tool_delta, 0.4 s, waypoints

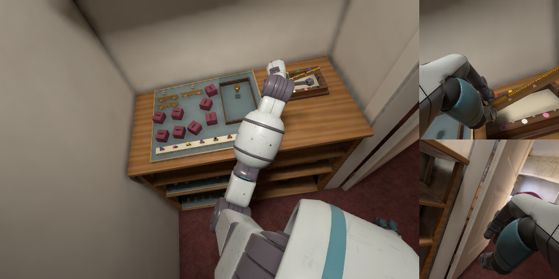R 462 980 150, 18 82 54, 57 -53 62, 30, tips 21 33 154, 30 83 155, 6 83 154. L 183 676 683, 26 90 36, 15 33 -93, 0, tips 22 -46 153, 31 -65 155, 5 -66 154. Base. Camera 1604, -15 83 53, 98 18 0

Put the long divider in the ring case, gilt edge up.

R500500500500500500500t500500500i500500500m500500500 L530454563474468504500t503477491i498516493m501508496 B500500500
